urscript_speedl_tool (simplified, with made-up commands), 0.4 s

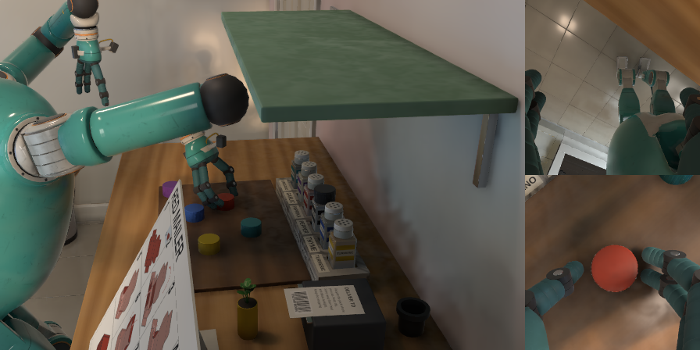R -88 582 1225, 46 85 -27, -49 -1 -87, 55, tips 0 -37 145, 12 35 146, -12 35 146. L -452 421 1524, 0 100 1, 61 1 -79, 126, tips 0 75 145, 12 -74 147, -12 -74 147. Base. Camera 617, 0 40 92, 100 0 0

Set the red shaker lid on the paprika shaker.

right: speedl(in_tool([0.000, 0.002, 0.001, 0.00, 0.00, 0.00]), a=5)
right: rq_move(164)
right: set_thumb([0.000, 0.012, 0.000])
right: set_index([0.000, -0.012, 0.000])
right: set_middle([0.000, -0.012, 0.000])
left: speedl(in_tool([0.000, 0.000, 0.000, 0.00, 0.00, 0.00]), a=5)
left: rq_move(0)
left: set_thumb([0.000, 0.000, 0.000])
left: set_index([0.000, 0.000, 0.000])
left: set_middle([0.000, 0.000, 0.000])
set_base([0.000, 0.000, 0.000])
